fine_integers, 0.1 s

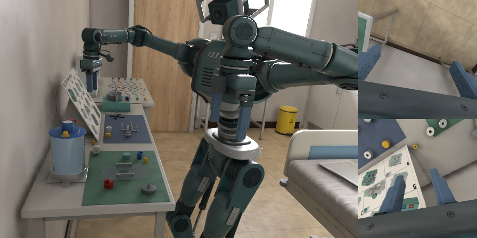R 505 -241 255, 0 0 -100, 45 89 0, 41. L 278 472 328, 0 1 -100, -1 100 1, 110. Base. Camera 635 1056 544, -36 -88 -30, -93 35 8
50544,-24076,25498,-7233,-30531,22,4101,27797,47190,32830,-131,31365,116,11000,0,0,0

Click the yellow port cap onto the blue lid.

50639,-24001,25445,-7235,-30530,33,4101,27869,47244,32757,-130,31361,94,11000,-272,-149,-181
